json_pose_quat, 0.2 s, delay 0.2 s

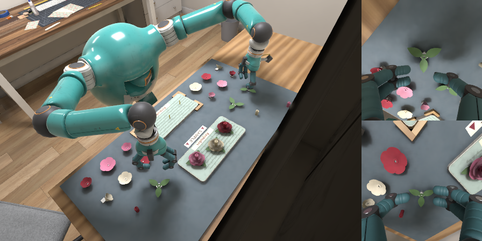R 604 -225 71, 7 -5 -100, 58 82 0, 40, tips 0 -30 130, 12 27 131, -12 27 131. L 531 317 56, -7 -8 -99, 84 -54 -2, 40, tips 0 29 130, 12 -27 131, -12 -27 131. Base. Camera 947 -353 715, -52 37 -77, 65 76 -7
{"right": {"position": [0.604, -0.225, 0.071], "rotation": [0.040, 0.304, 0.952, -0.012], "gripper": 0.040, "thumb": [0.000, -0.030, 0.130], "index": [0.012, 0.027, 0.131], "middle": [-0.012, 0.027, 0.131]}, "left": {"position": [0.531, 0.317, 0.056], "rotation": [0.016, 0.877, 0.478, -0.049], "gripper": 0.040, "thumb": [0.000, 0.029, 0.130], "index": [0.012, -0.027, 0.131], "middle": [-0.012, -0.027, 0.131]}, "base": [0.000, 0.000, 0.000]}

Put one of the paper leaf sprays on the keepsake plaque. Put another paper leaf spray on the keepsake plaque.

{"right": {"position": [0.647, -0.260, 0.053], "rotation": [0.048, 0.331, 0.942, -0.015], "gripper": 0.038, "thumb": [0.000, -0.028, 0.129]}, "left": {"position": [0.531, 0.316, 0.051], "gripper": 0.039, "index": [0.012, -0.028, 0.131], "middle": [-0.012, -0.028, 0.131]}}
